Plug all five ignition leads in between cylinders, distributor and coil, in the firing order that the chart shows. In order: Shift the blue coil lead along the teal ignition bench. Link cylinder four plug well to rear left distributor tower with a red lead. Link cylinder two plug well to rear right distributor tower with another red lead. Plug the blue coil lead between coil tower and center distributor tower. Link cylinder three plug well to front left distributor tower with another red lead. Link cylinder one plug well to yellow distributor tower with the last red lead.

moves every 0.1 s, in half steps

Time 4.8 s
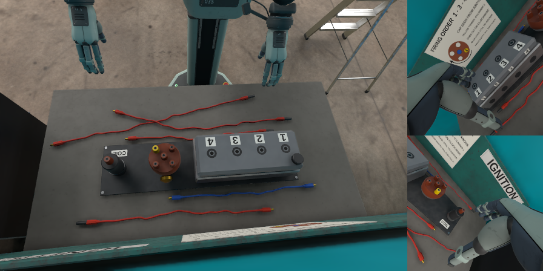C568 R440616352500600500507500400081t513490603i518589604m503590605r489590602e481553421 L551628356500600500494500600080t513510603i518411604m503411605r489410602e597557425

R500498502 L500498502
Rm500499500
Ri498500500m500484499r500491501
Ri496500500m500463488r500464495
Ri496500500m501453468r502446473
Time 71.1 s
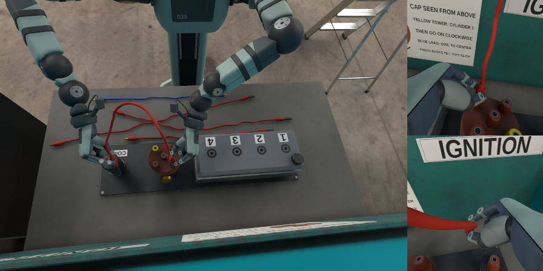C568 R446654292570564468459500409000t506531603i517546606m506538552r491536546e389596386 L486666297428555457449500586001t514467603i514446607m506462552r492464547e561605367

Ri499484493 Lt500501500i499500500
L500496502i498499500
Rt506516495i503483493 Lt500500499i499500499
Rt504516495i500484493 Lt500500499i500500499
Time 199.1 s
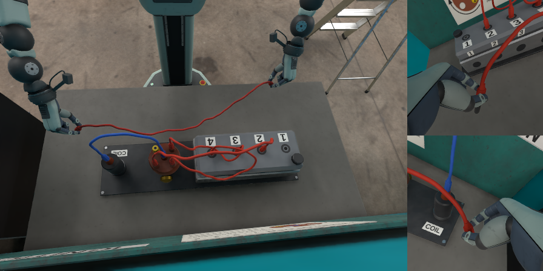C568 R414662319541591505491510401005t512527604i513549606m505538552r491536546e385581402 L574662370457590499463484592000t513469604i513450605m506463552r491464547e605611458

R582474499506512464500t503517494 L544476484493494534500t501485495
R586478502505512468500t503519493i503481492 L538476477492494528500
R592480507505510474500t503517494i503482493 L532480470495496524500e500480490
R597486514502506481500 L524484460496498517500e497458476
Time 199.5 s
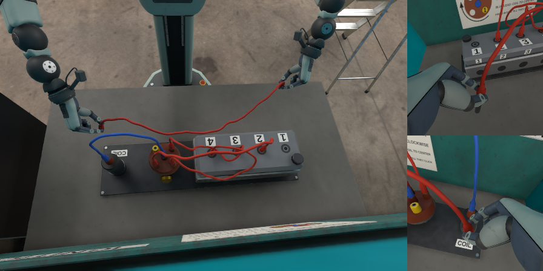C568 R433657319561579505486517402004t511528604i518549606m505538552r491536546e386581401 L582657365439579493464480591000t513469604i513450606m506463552r491464547e605616459

R602490519501504487500i498482492e529496481 L518486451496498511500
R605492522502504491500t505516495e538494479 L512488444497498507500
R606492524503502493500i503482493 L510488443497498507500
R607492524501502494500 L510488443497498507500
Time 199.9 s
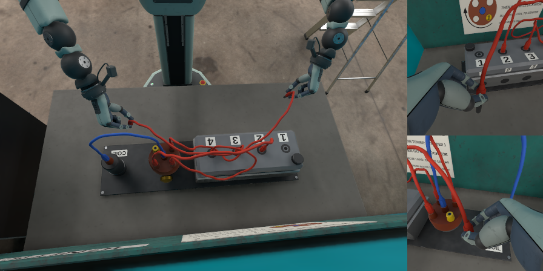C568 R455655322566575504484519403005t514527604i513549606m505538552r491536546e393580397 L585655353434574491465479591000t513469604i513450606m506463552r491464547e603605450

R607492524500502492500 L510488445497498507500
R608490526500502492500 L510488445497498505500
R606492526501502494500t500519493i503481492 L510488445497498505500
R606492526501502494500t500518493 L510486443497498507500
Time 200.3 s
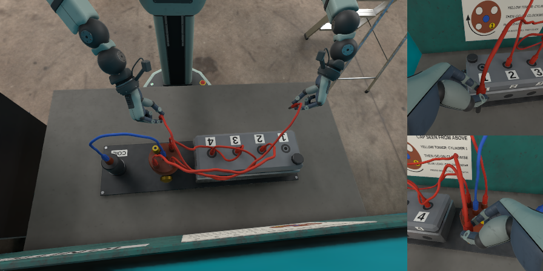C568 R478654327570571503484521403005t515527605i516550606m505538552r491536546e406577393 L587653341431571490465479591000t513469604i513450606m506463552r491464547e599600438

R606492524501502494500t500520492i502478490 L510488443499498506500t500485494
R601492521500502492500t504523491i494476488 L508490443497498505500
R594496518496502493500t509515495i494482492 L504492444493498504500
R576502510490502494500t511516495i500483493 L494500442488500503500
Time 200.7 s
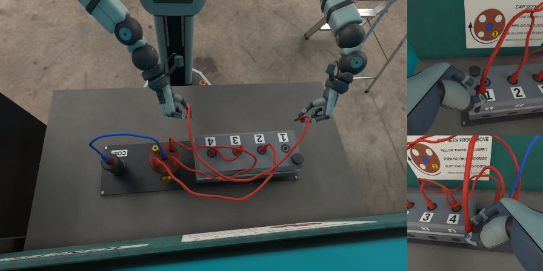C568 R500653331573568502483521404004t509528604i514549606m505538552r491536546e421577390 L589651328428568488465479591000t512469604i513450606m506463552r491464547e594601426

R557510500483502496500 L483506440482500502500
R534516488479500496500t503517494i503483493 L473514442477500499500
R521520483475500497500 L470518445475498497500t501484494i503518492
R511518483479500498500 L474516456477498497500t501486494i503517493
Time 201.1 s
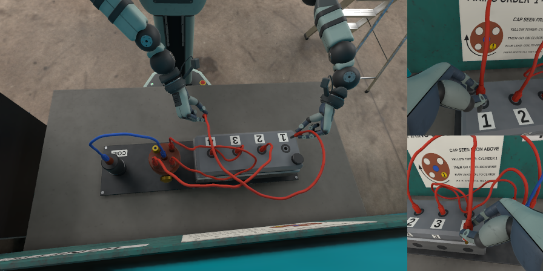C568 R509656329575566492483508402004t518528604i513550606m505538552r491536546e429581387 L585654315428566479466492594000t512469604i513450606m506463552r491464547e591607418

R506510490485500497500t497516494i503482493 L482510473484498499500
R502502498491500498500 L490502490492500500500
L494498499t501485495
L497496503
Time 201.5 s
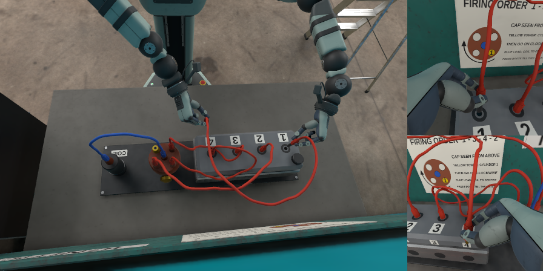C568 R511657327576564488484501401004t516528604i513550606m505538552r491536546e431583386 L583656311428564474465499594001t512470604i513450605m506463552r491464547e591610417

hold
hold
hold
R496498501t498516494 L497496503t502482493i503516494
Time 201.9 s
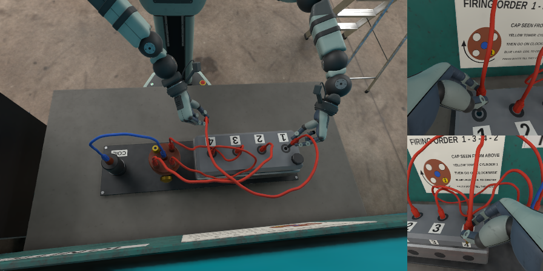C568 R511657327575564488483501401004t516528604i513550606m505538552r491536546e431583386 L583656311428564474465499594003t512472605i513450605m506463552r491464547e591610416

R494500501 L495496503
hold
L495496503
hold
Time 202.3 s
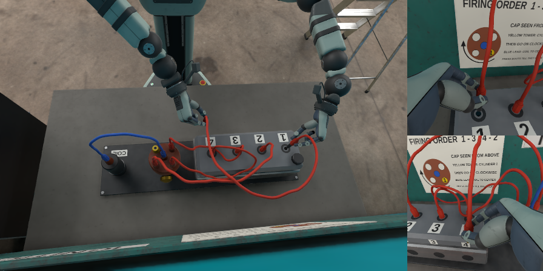C568 R510658327576564488484501401004t514528604i513550606m505538552r491536546e431583386 L583656311428564474465499594002t512471605i514449606m506463552r491464547e591610416

hold
hold
hold
hold
Rt499516494i504481492 L498500502
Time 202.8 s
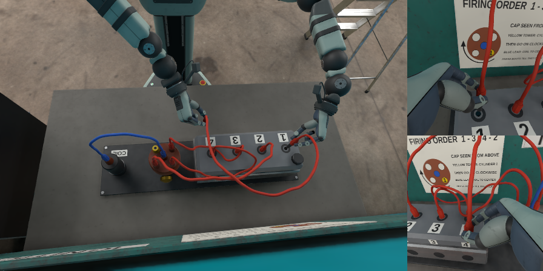C568 R510658327575564488483501401004t513528604i513550606m505538552r491536546e431583386 L583655311428564474465499594002t512471605i514449606m506463552r491464547e591610416

L498504502
L497508503
L497510503
L497510505
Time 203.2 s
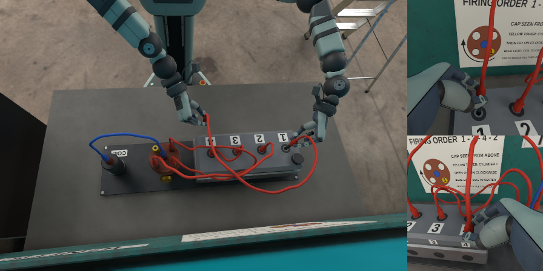C568 R510658327575564488483501401005t511527604i513549606m505538552r491536546e431583386 L583657311428564474465499594002t512471605i514449606m506463552r491464547e590611416

L497506505
hold
hold
Lt503483494
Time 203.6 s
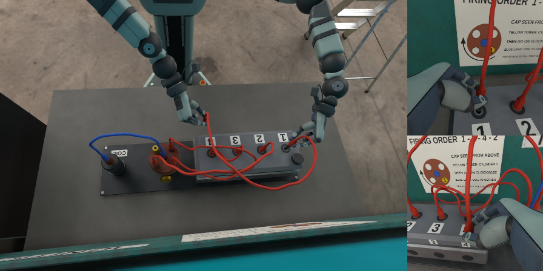C568 R510658327575564488483501401005t511527604i513549606m505538552r491536546e431583386 L583658311428564474465499594002t512471605i514449606m506463552r491464547e591611416

hold
Rt503517495i503482493 L498498502
L498500502
L497502503
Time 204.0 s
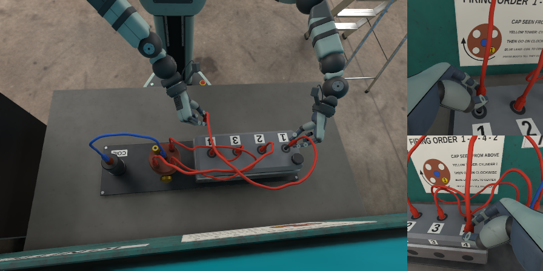C568 R510658327575564488483501401005t511527604i513549606m505538552r491536546e431583386 L583659311428564474465499594002t512471605i514449606m506463552r491464547e591612416

L497502503
L497504503
L497504503
L497506503
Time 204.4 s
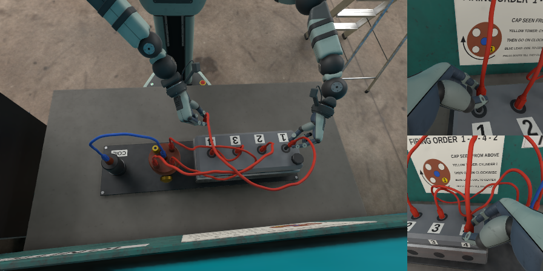C568 R510658327575564488483501401005t511527605i513549606m505538552r491536546e431583386 L583660311428564474465499594002t512471605i514449606m506463552r491464547e590612416

L497506503
L498506502
hold
hold
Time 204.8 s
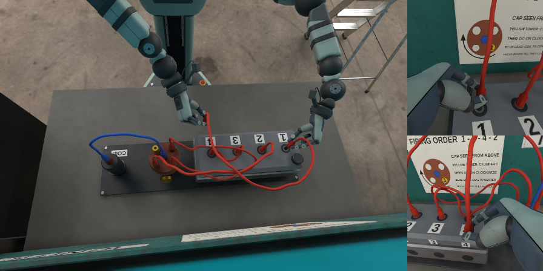C568 R510658327575564488483501401005t511527605i513549606m505538552r491536546e431583386 L583662311428564474465499594002t512471605i514449606m506463552r491464547e590613416

hold
Rt504517494 L497500505
L497506507
L497512507
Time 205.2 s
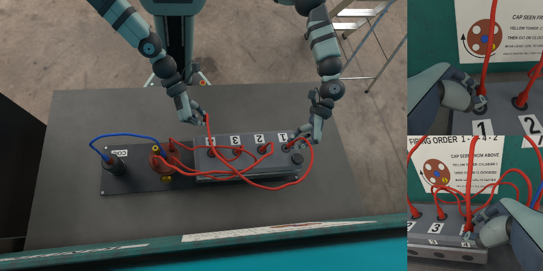C568 R510658327576564488483501401005t513527605i513549606m505538552r491536546e431583386 L583663311428564474465499594002t512471605i514449606m506463552r491464547e590613416

L497516505
L497520505
R498498500 L497524505t503479492i503520491
L497530505t503476490i504523489
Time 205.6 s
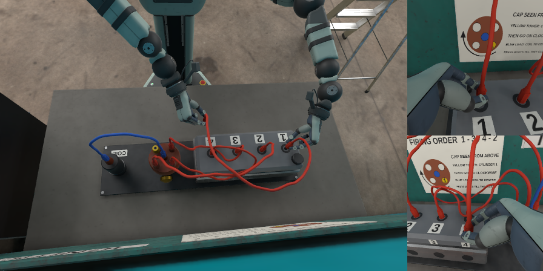C568 R510657327576564488483501401005t513527605i513549606m505538552r491536546e431583386 L583665311428564473465500594002t513471605i513449606m506463552r491464547e590615415

L497530505t503473488i505527487
L496534509t503470485i506529485
L496540511t503467483i507531483
L496546511t502466482i507533481
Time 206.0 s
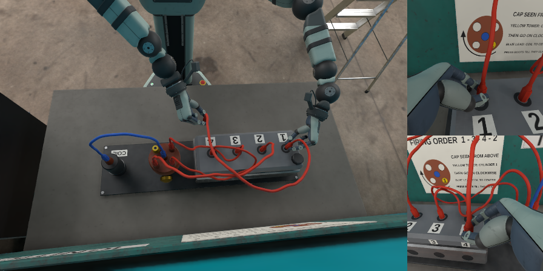C568 R510657327576564488483501401005t513527605i513549606m505538552r491536546e431584386 L583667311428563471465503594001t516470604i514449606m506463552r491464547e590617415

L496550509
L494542510
hold
hold
hold
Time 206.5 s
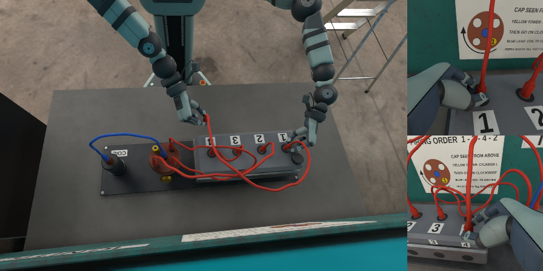C568 R510658327576564488483501401005t513527605i513549606m505538552r491536546e431584386 L583670312428563471465502594001t516469604i513448606m506463552r491464547e590619415

Rt501517494 L497506505
L497488503
L497488503
hold
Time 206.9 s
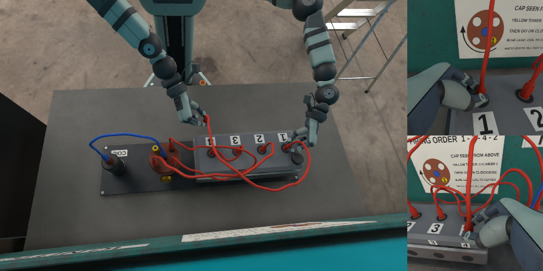C568 R510658326575565488483501401005t513527605i513549606m505538552r491536546e431584386 L583669311428564474465500594001t514470605i513449606m506463552r491464547e590617415

L499490504t504469484i506531484
Lt503474487i505526487
Lt504471485i506529485
L497496505t505468482i507532482
hold
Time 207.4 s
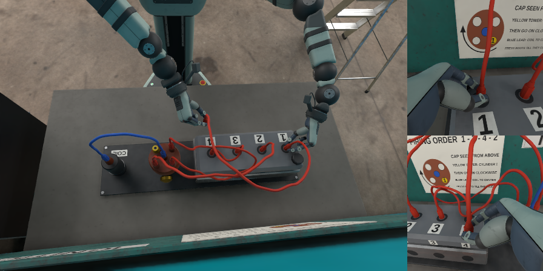C568 R510658327575564488483501401005t513527605i513549606m505538552r491536546e431583386 L583669311428564474465499594001t513470604i513448606m506463552r491464547e590617415

hold
hold
Lt505472486i506528486
Lt502488496i502513496
Lt500501500i500499500
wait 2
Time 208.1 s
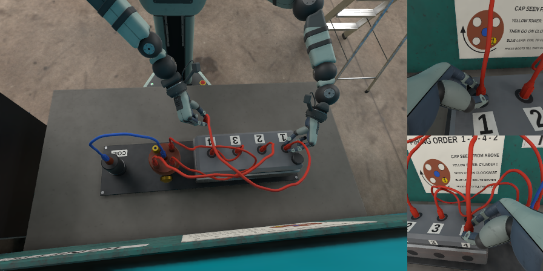C568 R510658327576564488483501401005t513527605i513549606m505538552r491536546e431583386 L583669311428564473465500594005t513472605i513446606m506463552r491464547e590617415

Lt500500499i500500499
Lt500502500i500499500
Lt500507499i500496499m500500502r500501502
Lt500509500i500494499m500500504r500502505
Lt500506500i500496500m500500505r500502505
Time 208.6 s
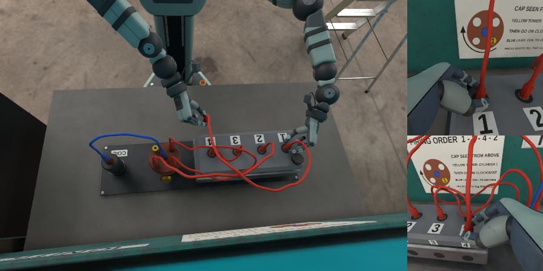C568 R510658327576564488483501401005t513527605i513549606m505538552r491536546e431583386 L583669312428564474465499594014t513478604i513441605m506463555r491465550e590617415

Li500499500m500500505r500501505
Lm500500505r500501504
R497498503 Lm500500504
R488498503500502500500 L501494504i500501500m500501503r500500502
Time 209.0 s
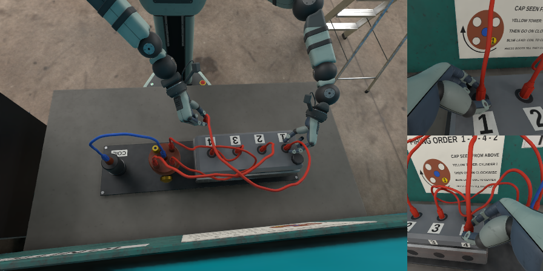C568 R510658327575564488483501401005t513527605i513549606m505538552r491536546e431583386 L583669312428564474465499594015t513480604i513441605m506463561r491467554e590617415

R476496503 L505488505m500500502
R456496505498504500500 L514480509
R440496507498506500500 L523476513
R428496507500508500500 L522472526
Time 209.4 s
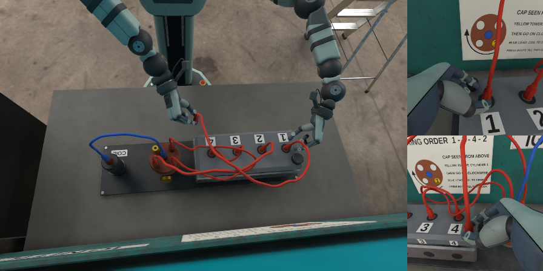C568 R501657327575565485480501402005t513527605i513549606m505538552r491536546e425581387 L587665313428564474465499594015t513480604i513441605m506463562r491466555e591616416

R422496507500508500500 L509472539
R422494501498508500500 L479476554
R422494490498510500500 L449480566
R426496479500508500500 L428482575
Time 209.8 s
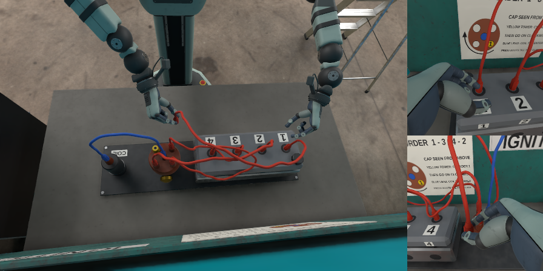C568 R485656326573565480473500404005t512527605i513549606m505538552r491536546e414579389 L581661324428564473465500594015t513480604i513441605m506463562r491466555e597610427

R428496469500508498500 L419482577
R430498462500508500500 L413482570
R432498460500508500500 L409482561
R444498461498508500500 L404482539
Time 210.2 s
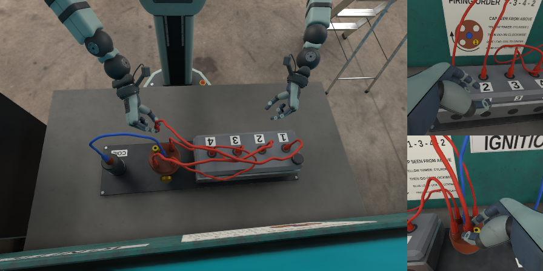C568 R471656318573564476468500405005t512527605i513549606m505538552r491536546e406581391 L564657338428564473465500593015t513480604i513441605m506463562r491466555e602608442

R459502462498506500500 L399480518500502498500
R482508463 L398478500e486480464
R501512465500502500500 L402478491
R511510475 L420484491
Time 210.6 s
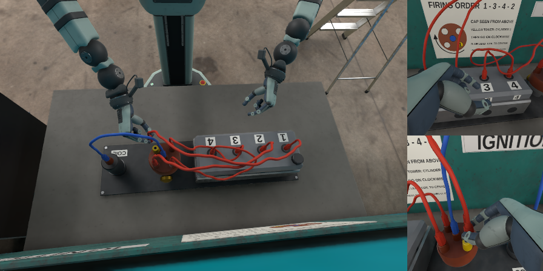C568 R469658310572565474466500406005t512527605i513549606m505538552r491536546e406584389 L544653337429565474465500594015t513480604i513441605m506463562r491466555e600605437

R511506485 L445488493
R505502495 L471492500
hold
hold
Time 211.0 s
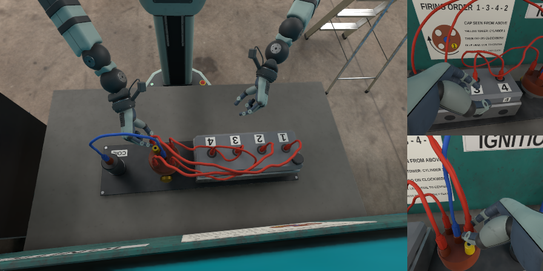C568 R470659309572565474466500406005t512527605i513549606m505538552r491536546e408585387 L538652337428565474465500594015t513480604i513441605m506463562r491466555e598602433

L500498500
hold
R498500500
R500502500
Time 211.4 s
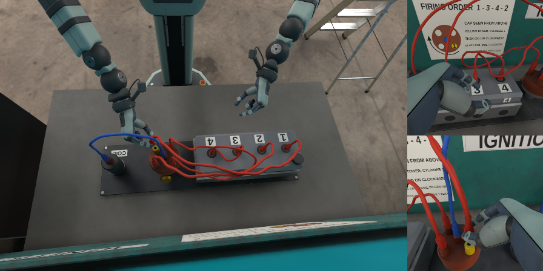C568 R470659308572565474466500406005t512527605i513549606m505538552r491536546e408585387 L539652336428565474465500594015t513480604i513441605m506463562r491466555e598602433

R500504500
R502508500
R502512498
R502512498
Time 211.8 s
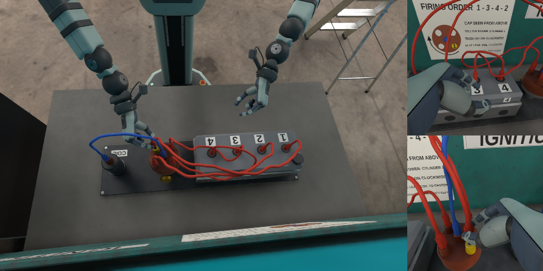C568 R470661308572565474466500406005t512527605i513549606m505538552r491536546e409587386 L539652336428565474465500594015t513480604i513441605m506463562r491466555e598602433

R502508498
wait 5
R498498502
hold
hold
R501500506
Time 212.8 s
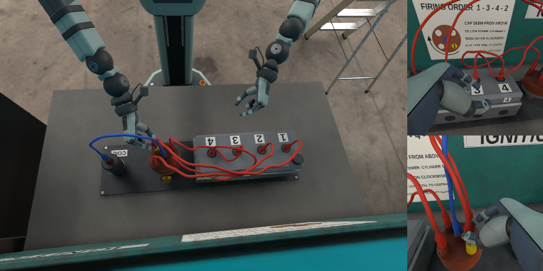C568 R471662307572565474466500406005t512527605i513549606m505538552r491536546e409588385 L539652336428565474465500594015t513480604i513441605m506463562r491466555e598602433

R501502506
R499504504
R497506503
R496506501
